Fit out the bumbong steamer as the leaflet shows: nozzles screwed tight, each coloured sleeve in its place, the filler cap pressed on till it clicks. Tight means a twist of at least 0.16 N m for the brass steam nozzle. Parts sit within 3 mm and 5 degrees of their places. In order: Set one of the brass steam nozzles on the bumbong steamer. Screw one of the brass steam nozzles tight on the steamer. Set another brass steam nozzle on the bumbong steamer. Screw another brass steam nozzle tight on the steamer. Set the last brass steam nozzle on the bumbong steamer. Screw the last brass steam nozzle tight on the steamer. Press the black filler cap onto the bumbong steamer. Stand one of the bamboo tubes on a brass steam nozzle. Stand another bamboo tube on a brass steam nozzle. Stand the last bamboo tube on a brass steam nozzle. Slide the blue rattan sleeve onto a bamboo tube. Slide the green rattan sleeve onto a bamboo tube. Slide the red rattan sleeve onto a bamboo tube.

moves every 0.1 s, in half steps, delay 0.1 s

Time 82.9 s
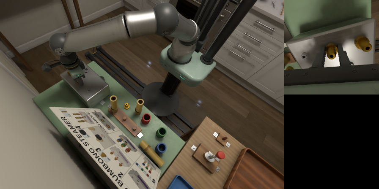C560 R443655351500600500443500582029e529573363

R500500500500538500500
R500500500500528500500
hold
R500500500500506500500
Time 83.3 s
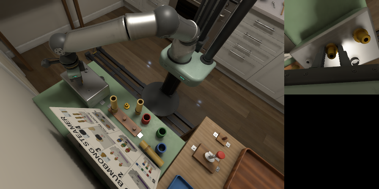C560 R443655351501600500464500593030e529574362

hold
hold
R500500500500502500512
hold
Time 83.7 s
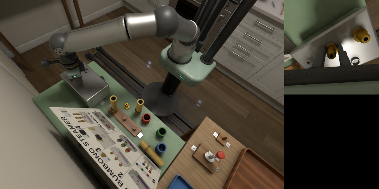C560 R443655351500600500465500594030e529574362

hold
R500500500500500500500
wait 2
R500492500
R500482500
R500460500
